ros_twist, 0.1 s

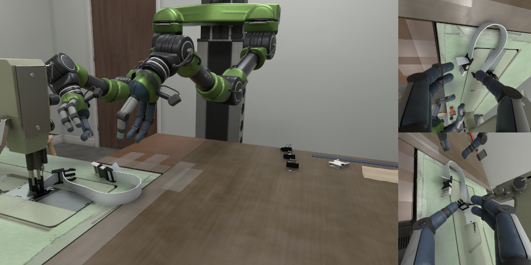R 849 -90 99, 66 65 -38, 59 -13 80, 23, tips 0 -21 146, 12 20 146, -12 19 146. L 856 61 107, 23 -28 -93, 97 5 22, 40, tips 0 29 146, 12 -28 146, -12 -28 147. Camera 1416 436 280, -91 -33 -24, -35 94 3

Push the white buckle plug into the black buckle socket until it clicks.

finished: true
